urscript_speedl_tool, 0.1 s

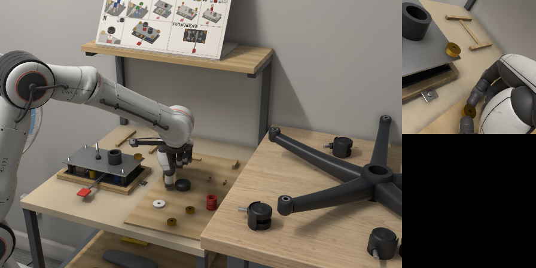R -96 779 1277, -1 100 4, -11 -4 99, 8, tips 24 44 154, 26 85 157, 9 62 97, -14 57 87, -30 57 78. Base. Camera 785, 0 44 90, 100 -1 0

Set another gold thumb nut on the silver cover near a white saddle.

speedl(in_tool([0.001, 0.001, -0.015, 0.00, 0.00, 0.00]), a=5)
rq_move(255)
set_thumb([0.000, 0.000, 0.000])
set_index([0.000, 0.000, 0.000])
set_middle([0.000, 0.000, -0.017])
set_ring([0.001, 0.005, -0.013])
set_little([-0.004, -0.002, -0.011])
set_base([0.000, 0.000, 0.00])
